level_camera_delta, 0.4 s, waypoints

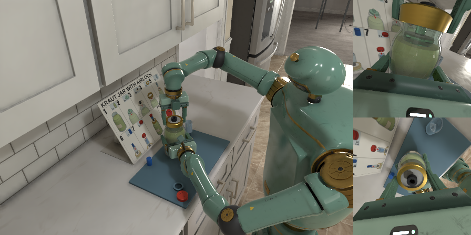R -21 635 944, 0 100 0, 97 0 24, 72. L -26 722 957, -36 0 93, 93 0 36, 92. Base. Camera 1730, -1 55 84, 100 2 0

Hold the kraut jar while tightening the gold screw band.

R500501500500603500490 L501500499500500500488 B500500500
